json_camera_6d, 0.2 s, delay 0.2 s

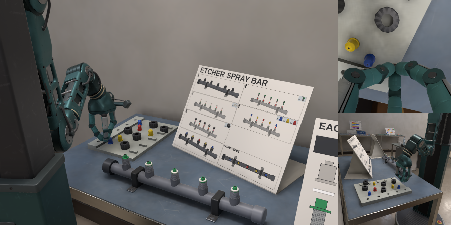R -224 83 1179, 3 95 33, -65 27 -71, 3, tips 0 -9 153, 9 5 153, -9 5 153. Base. Camera 556, -6 -93 -37
{"arm": {"position": [-0.224, 0.083, 1.179], "rotation": [0.758, 0.191, -0.624, -0.652, 0.265, -0.710], "gripper": 0.003, "thumb": [0.000, -0.009, 0.153], "index": [0.009, 0.005, 0.153], "middle": [-0.009, 0.005, 0.153]}, "base": [0.000, 0.000, 0.000]}

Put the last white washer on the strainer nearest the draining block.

{"arm": {"position": [-0.225, 0.061, 1.172], "rotation": [0.758, 0.192, -0.624, -0.652, 0.267, -0.710], "gripper": 0.000, "thumb": [0.000, -0.004, 0.150], "index": [0.000, 0.000, 0.148], "middle": [-0.001, 0.001, 0.149]}, "base": [0.000, 0.000, 0.000]}
